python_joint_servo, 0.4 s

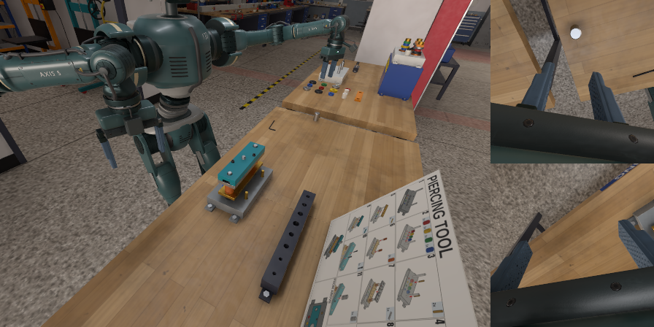R joints 112 83 -100 125 100 -98 53, 338 -346 203, 0 1 -100, 17 98 1, 104. L joints 104 86 -88 83 -91 106 -18, 378 574 230, -1 1 -100, -26 -97 0, 43. Torso joints 431. Base. Camera 829 -538 549, -50 62 -61, 75 66 6
right.servo_j([1.963, 1.440, -1.751, 2.174, 1.743, -1.709, 0.918])
right.gripper.move(0.104)
left.servo_j([1.818, 1.497, -1.542, 1.443, -1.595, 1.851, -0.318])
left.gripper.move(0.043)
torso.move(0.431)
base.move(0.000, 0.000, 0.000)

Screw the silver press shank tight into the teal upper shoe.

left.servo_j([1.718, 1.520, -1.590, 1.479, -1.582, 1.705, -0.306])
